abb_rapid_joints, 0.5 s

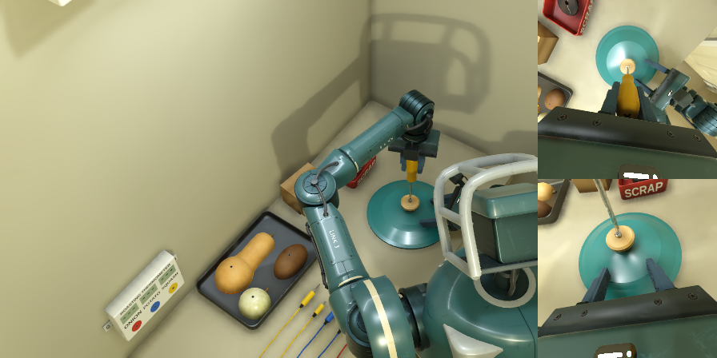R joints 23 38 -46 114 -139 51 4, 465 -70 37, 50 56 -66, 74 -67 -1, 64. L joints 93 6 -86 72 -89 94 -144, 500 -26 202, 1 -1 -100, -50 -86 0, 27. Torso joints 450. Base. Camera -491 410 1552, 62 -6 -78, -23 -97 -11
T_ROB_R: MoveAbsJ [23.2,38.1,-45.9,113.5,-139.2,50.8,4.1], vmax, fine, tool0;
T_ROB_R: g_MoveTo 63.7;
T_ROB_L: MoveAbsJ [93.2,5.8,-86.3,71.8,-88.6,94.3,-144.1], vmax, fine, tool0;
T_ROB_L: g_MoveTo 27.0;
Set_torso [449.6];
Set_base [0.0,0.0,0.0];

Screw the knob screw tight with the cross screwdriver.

T_ROB_R: MoveAbsJ [23.3,37.9,-46.3,113.0,-139.1,51.2,3.9], vmax, fine, tool0;
T_ROB_L: MoveAbsJ [93.7,5.5,-86.0,70.6,-87.7,95.4,-149.9], vmax, fine, tool0;
T_ROB_L: g_MoveTo 0.0;
